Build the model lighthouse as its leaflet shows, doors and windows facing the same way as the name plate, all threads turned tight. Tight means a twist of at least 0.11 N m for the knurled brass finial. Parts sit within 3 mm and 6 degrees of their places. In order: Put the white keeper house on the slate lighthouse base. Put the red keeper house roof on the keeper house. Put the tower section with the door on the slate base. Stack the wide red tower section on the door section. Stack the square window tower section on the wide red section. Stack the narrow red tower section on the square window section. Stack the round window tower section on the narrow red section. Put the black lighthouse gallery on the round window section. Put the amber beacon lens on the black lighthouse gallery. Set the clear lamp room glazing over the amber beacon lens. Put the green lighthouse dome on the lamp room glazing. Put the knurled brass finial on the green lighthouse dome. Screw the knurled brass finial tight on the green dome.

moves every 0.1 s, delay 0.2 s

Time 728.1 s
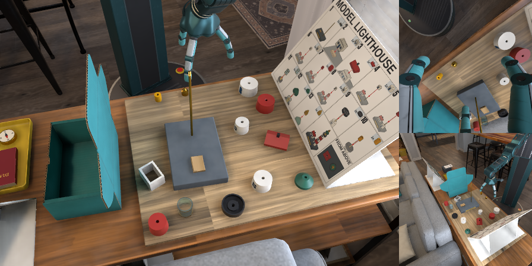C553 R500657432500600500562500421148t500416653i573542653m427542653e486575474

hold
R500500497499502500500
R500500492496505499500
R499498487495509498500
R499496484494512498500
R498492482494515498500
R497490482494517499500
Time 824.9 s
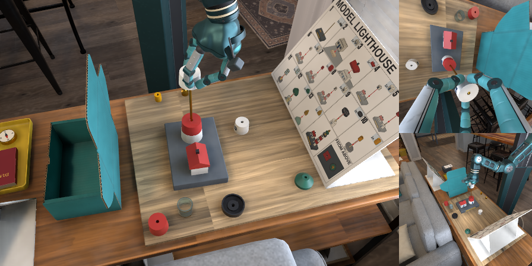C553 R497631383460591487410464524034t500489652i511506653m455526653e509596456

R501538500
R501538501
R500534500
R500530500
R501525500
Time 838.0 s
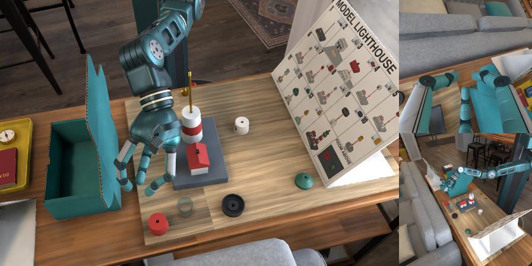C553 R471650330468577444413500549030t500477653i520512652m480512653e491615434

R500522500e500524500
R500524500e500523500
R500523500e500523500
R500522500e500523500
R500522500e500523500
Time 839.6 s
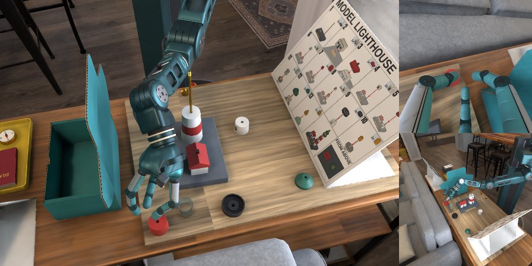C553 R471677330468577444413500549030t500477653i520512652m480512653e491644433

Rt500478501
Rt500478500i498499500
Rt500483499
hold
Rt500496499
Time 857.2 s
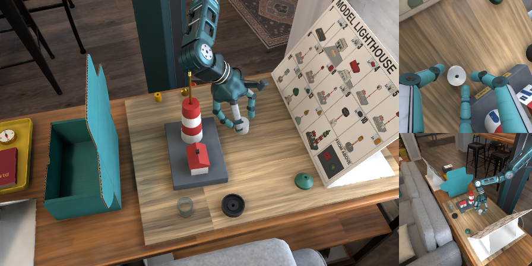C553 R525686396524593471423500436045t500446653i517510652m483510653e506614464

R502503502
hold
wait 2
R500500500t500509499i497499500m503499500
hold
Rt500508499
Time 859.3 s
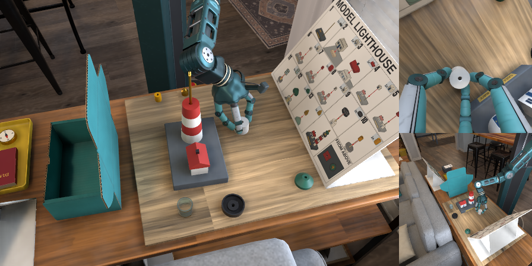C553 R525687396524593471423500437030t500460653i514508655m487507654e506614465

R507485500494485505500
R507492499495484505500
R506496498495483505500
R505497497495482504500
R504499496495483504500
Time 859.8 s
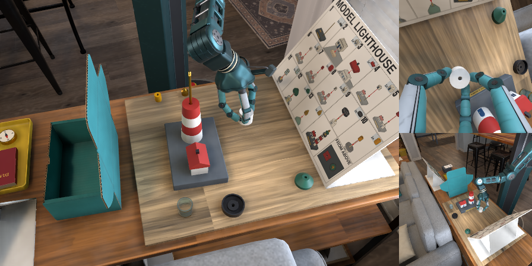C553 R528677396523592469435491425030t500460653i514508655m487507654e509615466

R503500496495483504500
R502500496495482503500
R501500496495482503500
R500501497495483503500
R499500497496483503500
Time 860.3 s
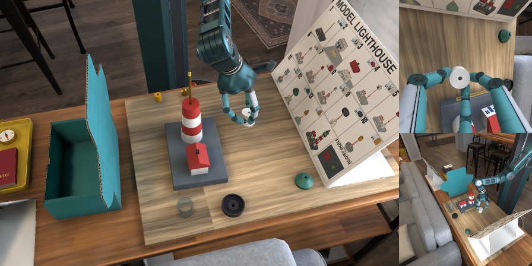C553 R530676394528591468467477408030t500460653i514508655m487507654e511612462

R498499497496482503500
R497498497496482502500
R497497496497482502500
R497496497497482503500
R498494497497482503500
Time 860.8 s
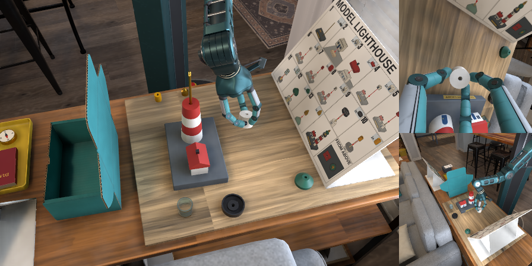C553 R529676393534589471501469405030t500460653i514508655m487507654e511609458

R498494497498482503500
R497492496498482503500
R497491496498482503500
R497489496498482503500
R497488496498482503500
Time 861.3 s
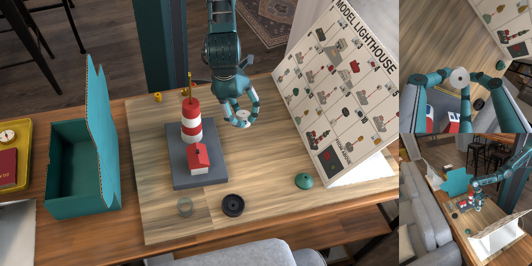C553 R528673391538590478531465411030t500460653i514508655m487507654e512604453

R497487495498482503500
R498486495498482503500
R498485495498482503500
R498484495499482503500
R498482495499482503500
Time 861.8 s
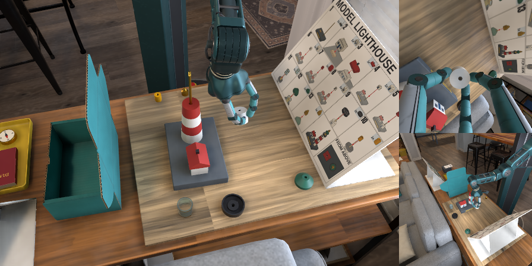C553 R526666389539591489563465431030t500460653i514508655m487507654e514600448

R498481495499482504500
R498479494499482504500
R498478494500482504500
R498477495500482504500
R498477495500482504500
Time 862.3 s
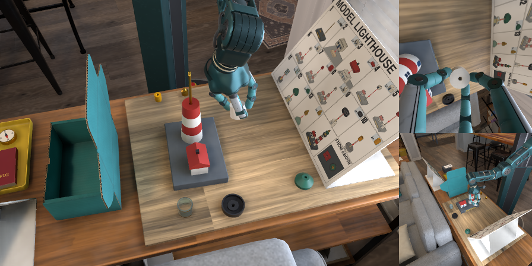C553 R525656386535594500585468458030t500460653i514508655m487507654e516595445

R497475495500482505500
R496474495500483505500
R493473496501483506500
R489473497502483506500
R486471497503483507500
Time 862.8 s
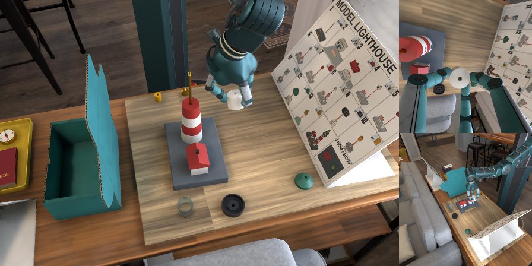C553 R523643384525596511596476489030t500460653i514508655m487507654e519589441

R483471499503483508500
R481470501504484508500
R478471503505484508500
R475473506506485509500
R473477509507487509500
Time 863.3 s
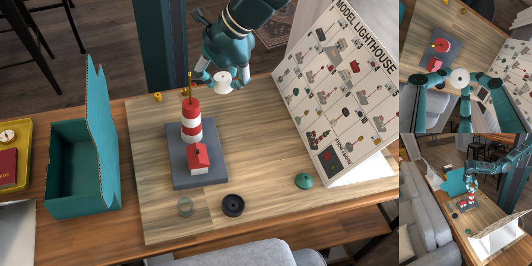C553 R515628383507597521598489519030t500460653i514508655m487507654e521584438

R474483510507490508500
R477490510507492506500
R484501508505495504500
R492510504503498503500
R498509502
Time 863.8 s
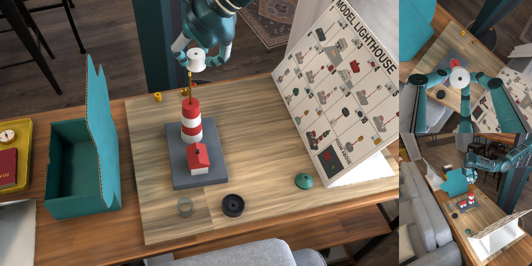C553 R500617387487594532592499540030t500460653i514508655m487507654e519584438

hold
hold
hold
R500500500
R500502499500499499500
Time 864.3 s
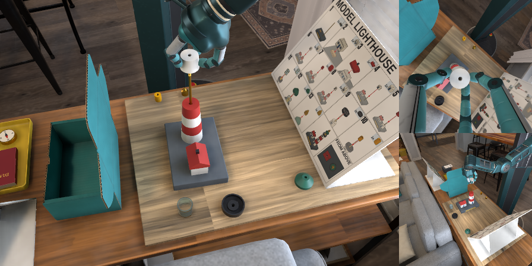C553 R498620389484593534591500541030t500460653i514508655m487507654e518586439

R500503499
R500504499500500499500
R500504499
R499504499
R500504500
R500505501
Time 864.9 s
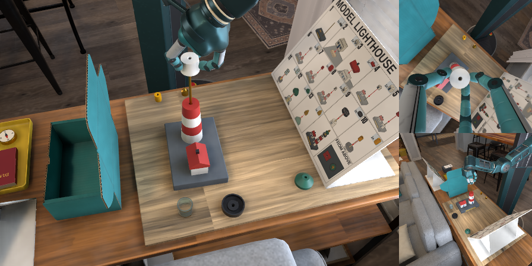C553 R498621388485593534591499542030t500460653i514508655m487507654e518586439

R500505501
R500505500
R500505500
hold
hold
